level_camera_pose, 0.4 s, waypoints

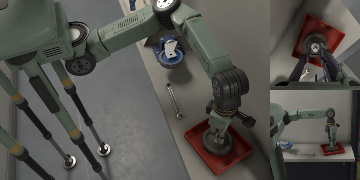R 163 789 418, 0 100 0, -57 0 -82, 26. Camera 863, -11 78 61, 99 13 0
R541697354500600500443500418026

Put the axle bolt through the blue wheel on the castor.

R541697354500600500443500418006
